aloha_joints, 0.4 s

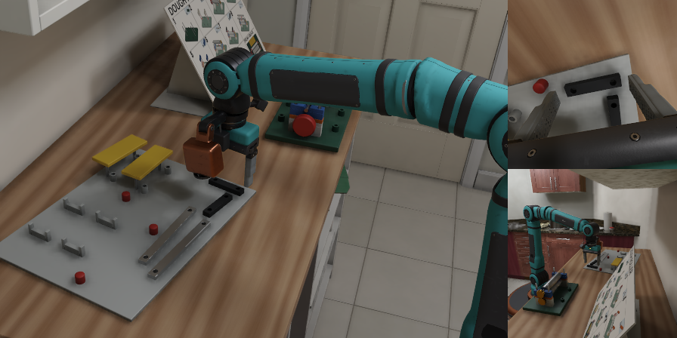R joints 5 0 103 0 77 -94, 655 -57 46, 0 -1 -100, -100 3 0, 88. Camera 91 934 807, 38 -74 -55, -87 -49 6
[0.093, 0.008, 1.795, -0.008, 1.335, -1.636, 0.80]

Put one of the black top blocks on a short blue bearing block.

[0.088, 0.009, 1.804, -0.002, 1.325, -1.633, 0.80]
